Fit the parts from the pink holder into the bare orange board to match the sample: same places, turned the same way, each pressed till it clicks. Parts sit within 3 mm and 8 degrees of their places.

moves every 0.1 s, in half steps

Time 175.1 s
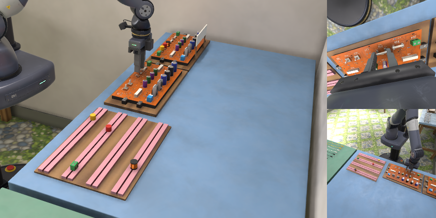C531 R490661588500600500535500594031e435543568

hold
hold
R497504499
R497510499
R497512499
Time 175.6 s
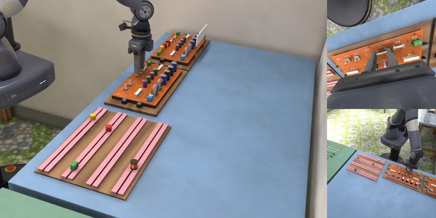C531 R490663588499600500535500594031e435543568

R499510498
R499510498
R500508500
R498508501
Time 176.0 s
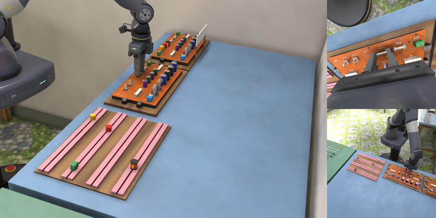C531 R490665588500600500535500594031e437545569

R497508499
R497508499
hold
hold
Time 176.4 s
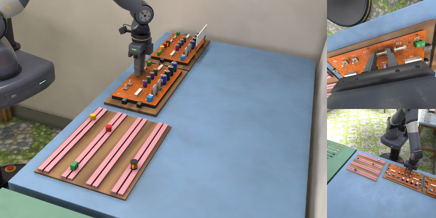C531 R490666588500600500535500594031e437545569

hold
R497502499
R497500499500500500510
R497498499500500500507
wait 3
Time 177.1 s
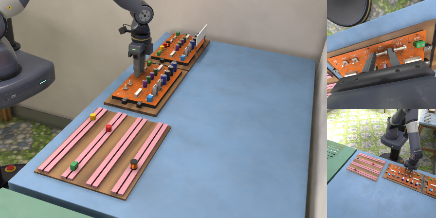C531 R490666588500600500535500594038e437545569

R499490498
R500482500500500500462
R500486500
hold
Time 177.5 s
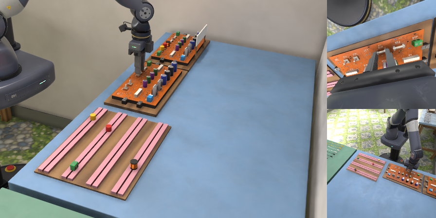C531 R490663588500600500535500594024e436544568

hold
hold
hold
hold
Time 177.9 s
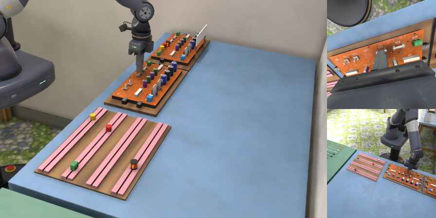C531 R490663588500600500535500594000e436544568

R497504499
R497510499
R497512499
R497510499
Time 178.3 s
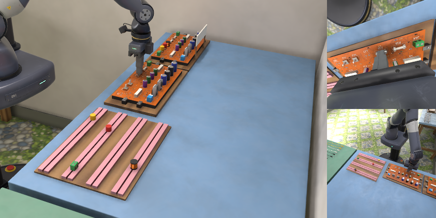C531 R490665588500600500535500594000e437545569

hold
hold
hold
R499486498
R499466494500500500533
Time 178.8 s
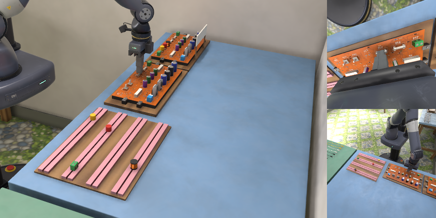C531 R491663588500600500535500594000e436544569

R498448472
R499444445500496500500
R500462417500488500500
R500484399500482500500
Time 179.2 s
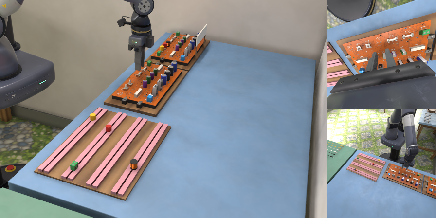C531 R491654574500600500529500596029e431538561

R499496391500472500500
R500498388500464500500
R500498388500458500500
R501498390500454500500
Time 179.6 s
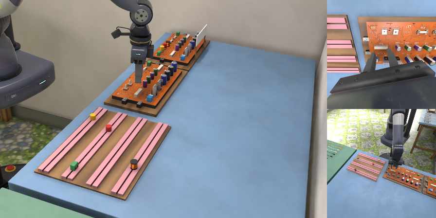C531 R491654553500600501505499600033e431536549

R500500388500452500500
R501500390500452500500
R499498391497454499500
R499498391497454499500
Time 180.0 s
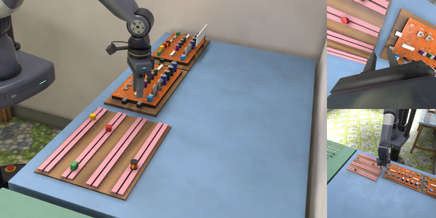C531 R491654525500600500465500594033e431537537

R499500391500454500500
R501500390500452500500
R501498390500452500500
R501498390498452501500
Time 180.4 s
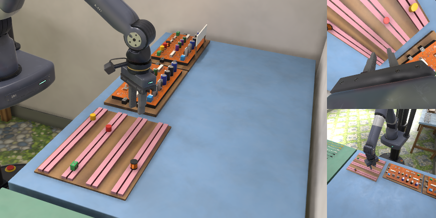C531 R492654501500600501434499575033e432540525

R500500388497452499500
R499500391499454498500
R499498391500456500500
R500500393500460500500
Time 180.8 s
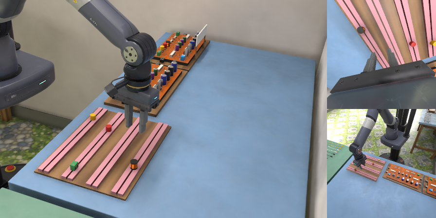C531 R493654476499600501413499549033e433546513

R500504399499468498500
R500508412499478498500
R500518436498486501500
R499526459
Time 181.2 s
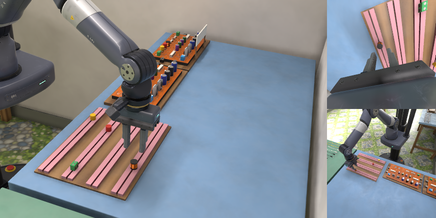C531 R493657459499600500406499535033e434555503

R498520481
R498510495499500498500
hold
hold
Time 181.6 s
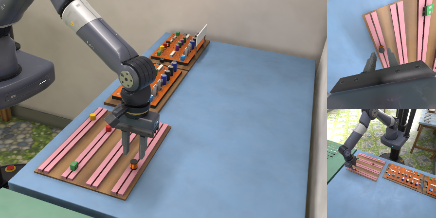C531 R493659458500600500406500535033e435557501

hold
hold
hold
R499498503
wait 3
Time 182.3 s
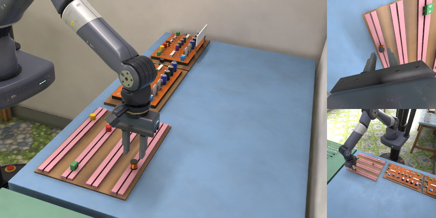C531 R493659458500600500406500535033e435557501

R498510501
R498524501
R498536501
R496540502
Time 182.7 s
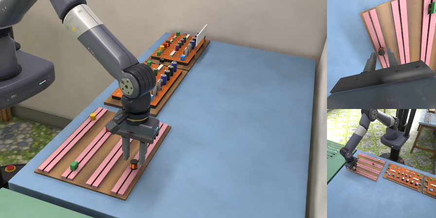C531 R493665458500600500406500535033e436560500

R496530502
R498516501
R498506501
hold
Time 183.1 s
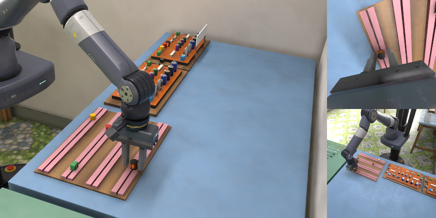C531 R493669458500600500406500535033e437562499

hold
R500498500500498500467
hold
R498500501500500500500
hold
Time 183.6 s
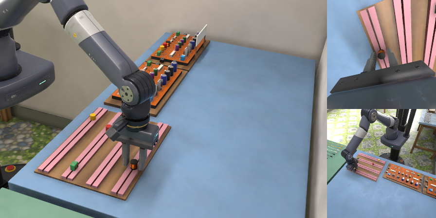C531 R493669458500600500406500534033e438562499

R498498501
hold
hold
hold
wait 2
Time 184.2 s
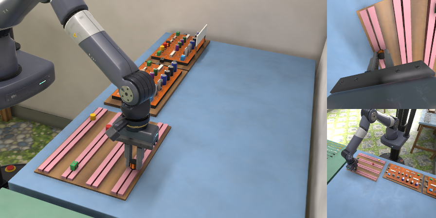C531 R493669458500600500406500534018e438562499

R498478501
R498456501
R498432505
R497422517
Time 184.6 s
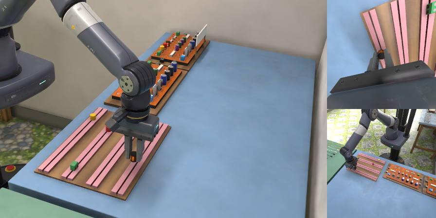C531 R493661459500600500406500534018e435557501

R496434550
R495460581
R493480602
R494492608
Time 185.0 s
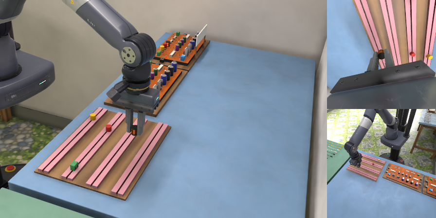C531 R492651475500600500406500534018e432546511

R493498611
R493500611
R492498613
R491496612
